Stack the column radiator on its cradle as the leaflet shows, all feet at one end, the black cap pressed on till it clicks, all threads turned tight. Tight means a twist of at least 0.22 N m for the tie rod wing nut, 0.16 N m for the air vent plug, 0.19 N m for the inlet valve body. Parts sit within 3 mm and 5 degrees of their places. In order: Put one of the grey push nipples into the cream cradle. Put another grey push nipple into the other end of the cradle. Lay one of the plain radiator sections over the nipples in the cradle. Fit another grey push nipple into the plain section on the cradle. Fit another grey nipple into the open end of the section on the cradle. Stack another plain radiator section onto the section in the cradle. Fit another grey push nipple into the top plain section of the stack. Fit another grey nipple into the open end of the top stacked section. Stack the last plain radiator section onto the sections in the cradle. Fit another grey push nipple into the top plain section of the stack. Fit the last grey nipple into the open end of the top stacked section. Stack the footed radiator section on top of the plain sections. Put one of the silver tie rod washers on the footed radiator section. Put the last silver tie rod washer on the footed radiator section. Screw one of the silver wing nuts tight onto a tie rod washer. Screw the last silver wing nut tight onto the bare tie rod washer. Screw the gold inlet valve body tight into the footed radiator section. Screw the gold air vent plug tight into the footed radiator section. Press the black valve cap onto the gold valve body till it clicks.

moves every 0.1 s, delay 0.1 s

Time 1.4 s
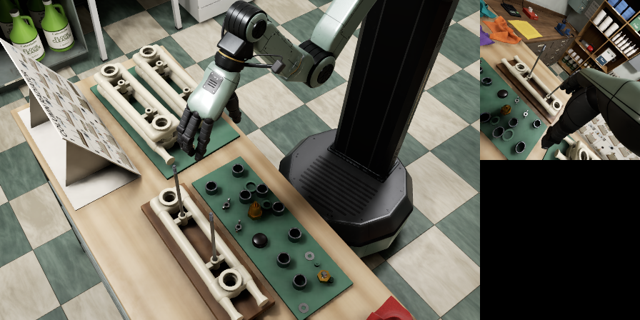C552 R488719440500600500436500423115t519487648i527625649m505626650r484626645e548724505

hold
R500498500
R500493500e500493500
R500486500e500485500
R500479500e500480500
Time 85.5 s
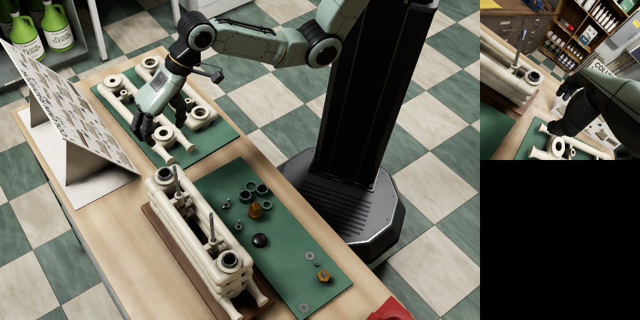C552 R455734459499600499419499442069t519512649i531599650m508600650r486549579e550710508

R498511548500499499500t501489500i500510500m500511500
R498511548t501489500i500510500m500511500
R499512548501499500500t500489500i500510500m500511500
R499512548i500508500
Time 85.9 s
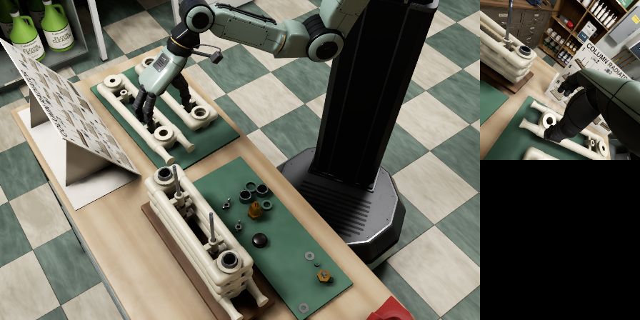C552 R454739480500600499420500441097t520497649i531613650m508614650r486549580e554712517

R499511548t500497500
R498512548
R498512548500499500500
R498512548
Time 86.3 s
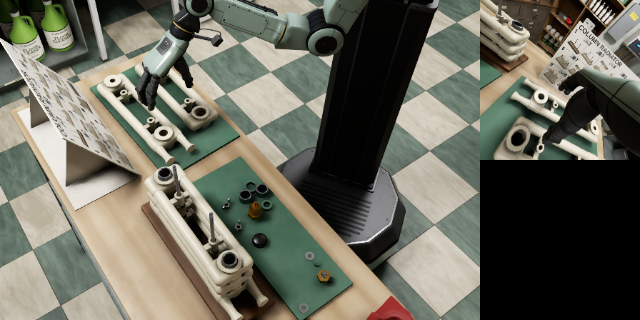C552 R453745501500600499420499440108t519492649i531620650m508620650r486549580e556714524

R498512548501499500500
R499514546
R499516540
R499518532
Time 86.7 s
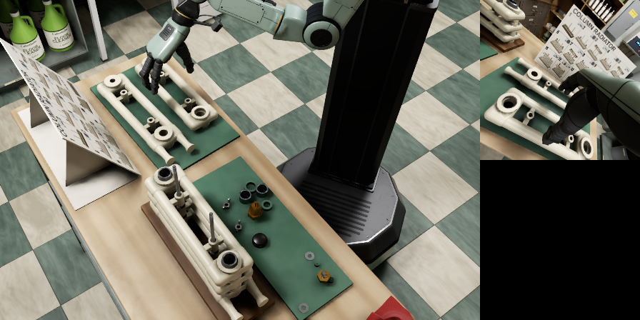C552 R452751522500600499421499439108t519492649i531620650m508620650r486549580e556714531

R499519519501499500500
R500517508
R500510502
hold
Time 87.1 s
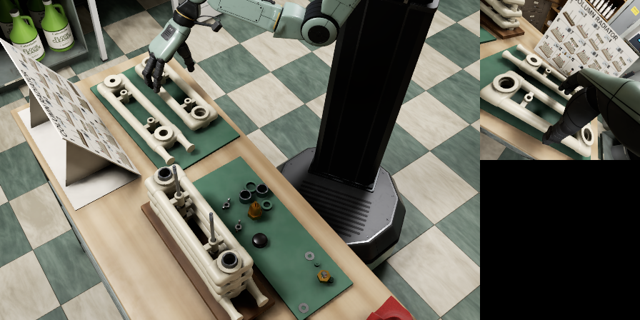C552 R451758529500600500421500438108t519492649i531620650m508620650r486549580e555713533

R501500499
hold
hold
hold
R500510500
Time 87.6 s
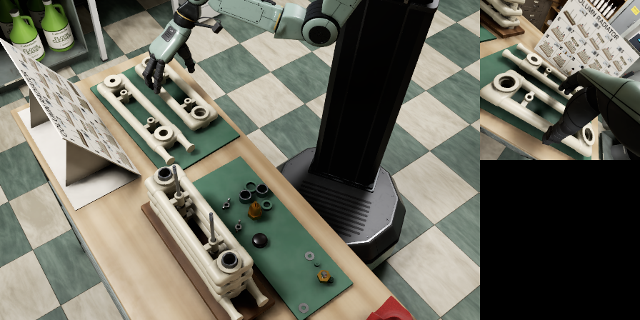C552 R452758529500600500421500438108t519492649i531620650m508620650r486549580e556713533

R500519500
R500524500
R500523500
R500522500
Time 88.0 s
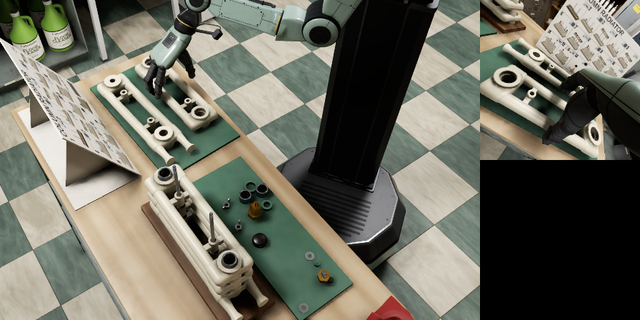C552 R452765529500600500421500438108t519492649i531620650m508620650r486549580e556713533

R500518500
R500510500500501500500
hold
R500500500500500500500
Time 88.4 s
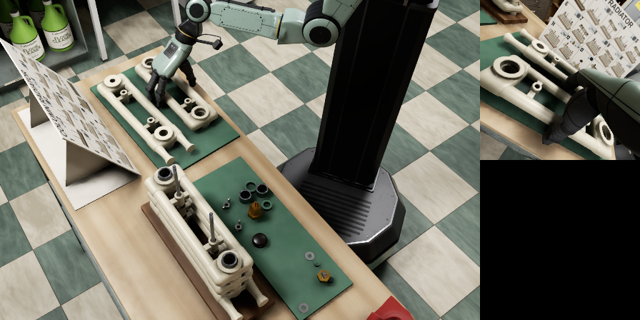C552 R452773529500600500421500439108t519492649i531620650m508620650r486549580e556714533

Rt500502500m500498500
R500499500t500505500i500497500m500495500
hold
Rt500504500i500497499m500495500
Rt500504500i500497499m500495500
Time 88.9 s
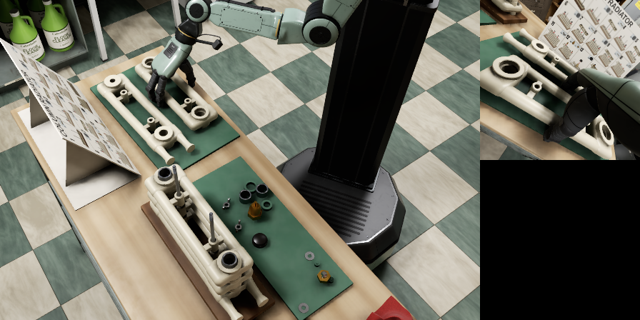C552 R452773529500600500421500439099t520497649i531616650m508615650r486549580e556714533

Rt500505500i500496500m500495500
Rt500504500i500494500m500495500
Rt500504500i500494500m500495500
Rt500499500i500495500m500495500
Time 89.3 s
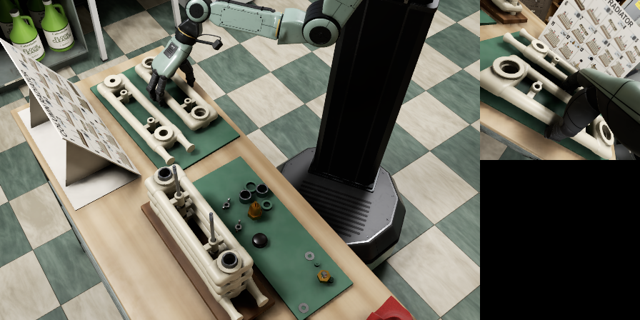C552 R452773529500600500421500439087t520502649i531609650m508608650r486549580e556714533

Rt500506501m500497500
Rt501523500i499490501m500490499r500500497
Rt502539497i499483501m499483498r500500496
Rt502543495i499480500m499480497
Rt502542494i499478499m499479497r500500497
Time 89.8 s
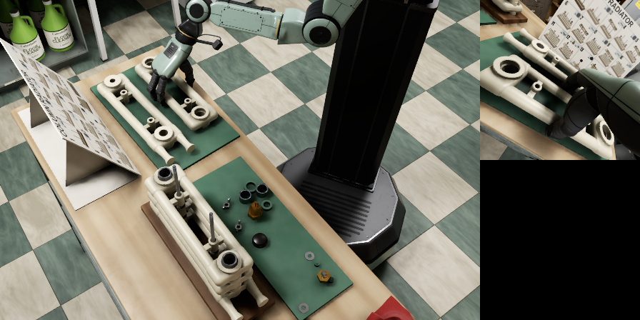C552 R452773529500600500421500439083t520506649i531608650m508607650r486549576e556714533

Rr500500497
R500497499r500500497
R500494499r500501497
R499490500r500501497
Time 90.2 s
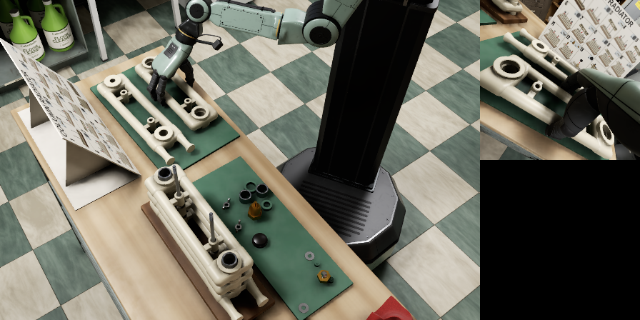C552 R452773529500600500421500439082t519506649i531607650m508607650r486549573e556714533

R499487500
R499482500r500501497
R501480500
R501479500
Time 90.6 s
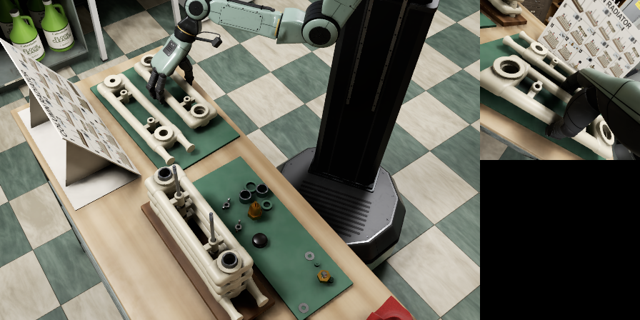C552 R451769529500600500421500439082t520506649i531608650m508607650r486550569e556714533

Rr500501499
hold
hold
R500485499
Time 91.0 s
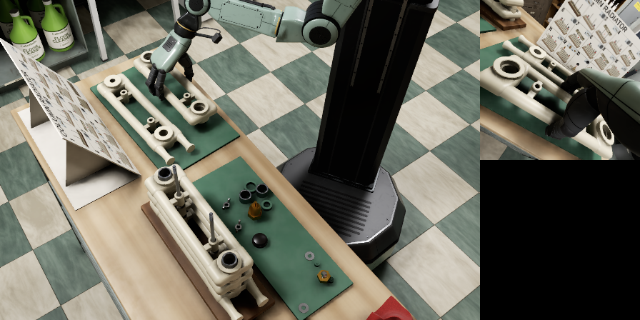C552 R452767529501600500421501439082t520506649i531608650m508607650r486551568e556714533

R501476496
R503470487
R507470477
R508469467
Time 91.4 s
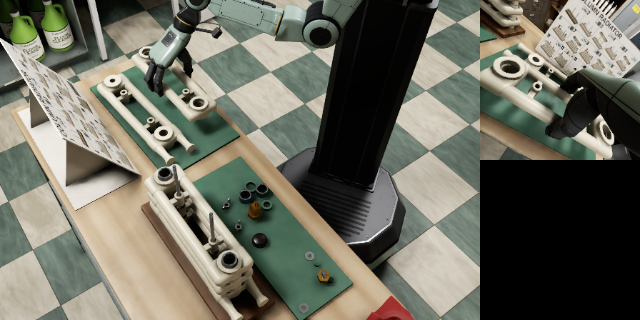C552 R452759525500600500421500439082t520506649i531608650m508607650r486551568e557714532

R509469461
R510470458499501500500
R510470457
R509470458
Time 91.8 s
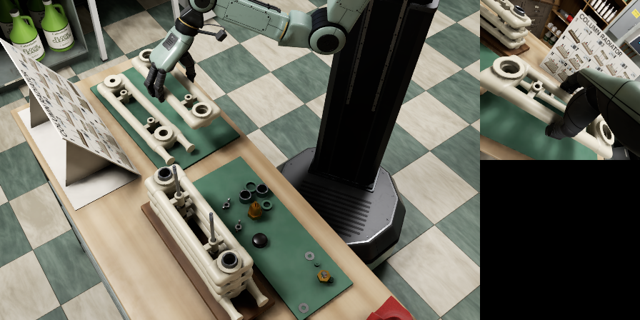C552 R456747505500600500420500440082t520506649i531608650m508607650r486551568e560715526

R510471458500500500500
R510471458
R510471458
R509470458499501500500
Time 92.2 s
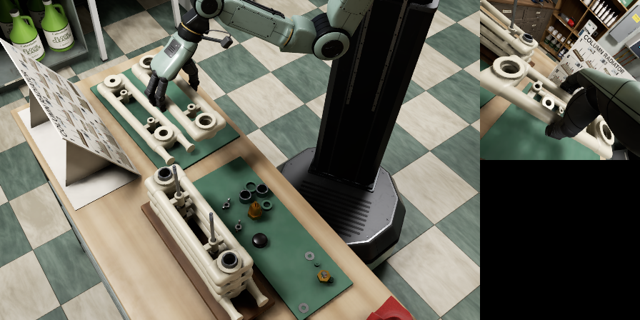C552 R460737487500600500420500440082t520506649i531608650m508607650r486551568e559715520

R509471458
R509470458
R510471458
R510470457
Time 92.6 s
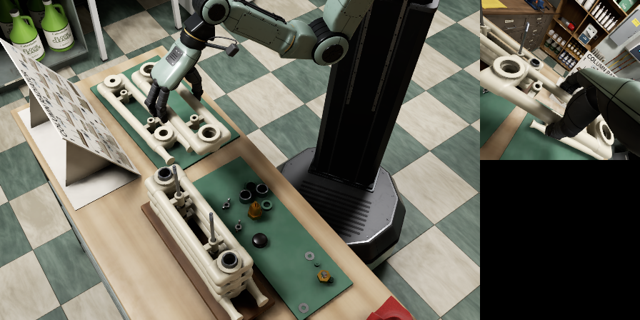C552 R464728470501600500420501441082t520506649i531608650m508607650r486551568e557714515

R510471458
R509470458499501500500
R509470458
R510470458
